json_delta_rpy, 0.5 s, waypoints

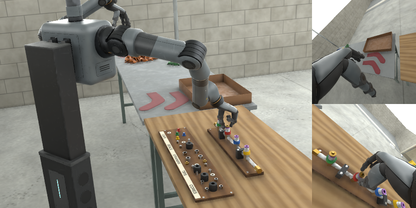R 501 -460 97, -1 1 -100, 77 -64 -1, 12, tips 16 26 123, 25 66 124, 6 43 68, -13 41 60. L 560 230 530, 0 0 -100, -100 0 0, 96, tips 17 13 122, 29 -106 123, 6 -107 125, -18 -107 121. Base. Camera -1036 -1279 841, 73 59 -34, 61 -79 -7

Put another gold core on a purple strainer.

{"right": {"position": {"x": -1.3, "y": 0.4, "z": 16.6}, "grip": 0.14, "thumb": {"thumb_x": 0.0, "thumb_y": -1.0, "thumb_z": 0.0}, "index": {"index_x": -0.2, "index_y": 1.4, "index_z": 0.0}, "middle": {"middle_x": 0.0, "middle_y": 0.4, "middle_z": 6.4}, "ring": {"ring_x": 0.0, "ring_y": -0.3, "ring_z": 5.4}}, "left": {"position": {"x": -0.1, "y": -0.1, "z": 0.0}}, "base": {"forward": -0.1, "left": 0.0, "turn_left": 0.0}}
